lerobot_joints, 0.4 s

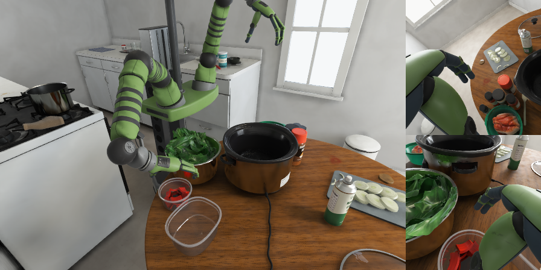R joints 43 46 -16 59 38 86 -91, 508 -647 889, -26 37 -89, 82 58 0, 118, tips 15 -36 136, 23 119 139, 6 119 139. L joints -48 29 -2 73 -42 68 53, 579 -98 1277, 0 0 -100, -100 0 0, 118, tips 15 27 141, 23 -110 144, 6 -110 144. Torso joints 454. Camera 977 -1070 1430, -52 68 -52, 81 59 -4
{"right_j1.pos": 43.3, "right_j2.pos": 46.3, "right_j3.pos": -16.2, "right_j4.pos": 59.4, "right_j5.pos": 37.6, "right_j6.pos": 85.7, "right_j7.pos": -91.0, "right_grip.pos": 100, "right_thumb_x.pos": 15.2, "right_thumb_y.pos": -36.0, "right_thumb_z.pos": 136.4, "right_index_x.pos": 23.1, "right_index_y.pos": 118.5, "right_index_z.pos": 139.2, "right_middle_x.pos": 6.3, "right_middle_y.pos": 118.7, "right_middle_z.pos": 139.1, "left_j1.pos": -48.1, "left_j2.pos": 29.4, "left_j3.pos": -1.6, "left_j4.pos": 73.3, "left_j5.pos": -41.6, "left_j6.pos": 67.9, "left_j7.pos": 53.0, "left_grip.pos": 100, "left_thumb_x.pos": 15.1, "left_thumb_y.pos": 27.5, "left_thumb_z.pos": 140.9, "left_index_x.pos": 23.2, "left_index_y.pos": -110.2, "left_index_z.pos": 143.8, "left_middle_x.pos": 6.1, "left_middle_y.pos": -110.3, "left_middle_z.pos": 143.7, "t1.pos": 454.2}

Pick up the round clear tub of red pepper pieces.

{"right_j1.pos": 44.9, "right_j2.pos": 51.8, "right_j3.pos": -15.2, "right_j4.pos": 54.2, "right_j5.pos": 36.7, "right_j6.pos": 88.4, "right_j7.pos": -92.4, "right_grip.pos": 100, "right_thumb_x.pos": 15.4, "right_thumb_y.pos": -36.7, "right_thumb_z.pos": 136.1, "right_index_x.pos": 23.2, "right_index_y.pos": 118.7, "right_index_z.pos": 139.1, "right_middle_x.pos": 6.3, "right_middle_y.pos": 119.0, "right_middle_z.pos": 139.1, "left_j1.pos": -48.1, "left_j2.pos": 29.3, "left_j3.pos": -1.6, "left_j4.pos": 73.4, "left_j5.pos": -41.6, "left_j6.pos": 68.0, "left_j7.pos": 53.0, "left_grip.pos": 100, "left_thumb_x.pos": 15.1, "left_thumb_y.pos": 27.5, "left_thumb_z.pos": 140.9, "left_index_x.pos": 23.2, "left_index_y.pos": -110.2, "left_index_z.pos": 143.8, "left_middle_x.pos": 6.1, "left_middle_y.pos": -110.3, "left_middle_z.pos": 143.7, "t1.pos": 454.2}
